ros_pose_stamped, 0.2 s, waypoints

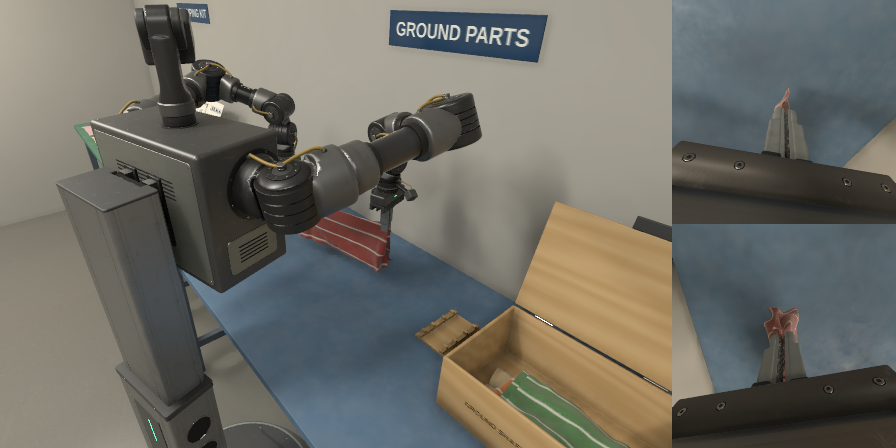R 521 -184 207, 0 0 -100, -100 -1 0, 4. L 520 212 207, 0 0 -100, 100 0 0, 2. Base. Camera -370 -711 803, 68 54 -49, 62 -79 -1
right_pose: {position: {x: 0.5207, y: -0.1837, z: 0.2070}, orientation: {x: 0.710, y: -0.705, z: -0.001, w: 0.001}}
right_gripper: {position: 0.0044}
left_pose: {position: {x: 0.5204, y: 0.2118, z: 0.2068}, orientation: {x: 0.706, y: 0.708, z: -0.001, w: 0.001}}
left_gripper: {position: 0.0021}
base: {forward: 0.0000, left: 0.0000, turn_left: 0.000}

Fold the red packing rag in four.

right_pose: {position: {x: 0.5204, y: -0.1848, z: 0.2063}, orientation: {x: 0.709, y: -0.705, z: 0.000, w: 0.002}}
right_gripper: {position: 0.0064}
left_pose: {position: {x: 0.5199, y: 0.2124, z: 0.2067}, orientation: {x: 0.706, y: 0.708, z: 0.000, w: -0.001}}
left_gripper: {position: 0.0000}
base: {forward: -0.0002, left: 0.0000, turn_left: 0.000}
